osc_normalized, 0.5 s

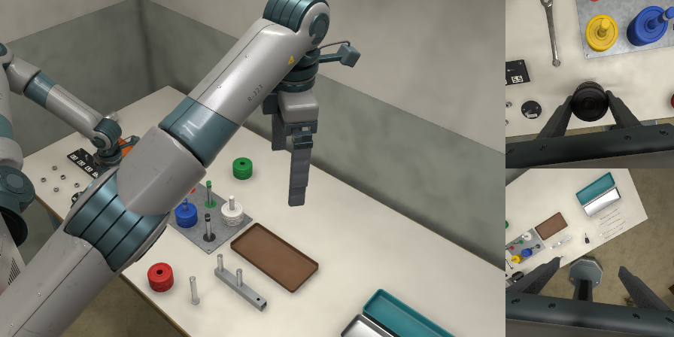R 629 24 643, 0 0 -100, 0 -100 0, 128. L 247 576 93, -1 1 -100, 62 -79 -1, 69. Camera 476 -579 1183, 12 75 -66, 99 -16 0

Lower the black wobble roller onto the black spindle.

[0.005, 0.004, -0.003, 0.000, 0.000, 0.000, -1.00, 0.608, -0.268, 0.267, 0.000, 0.000, 0.000, 0.07]
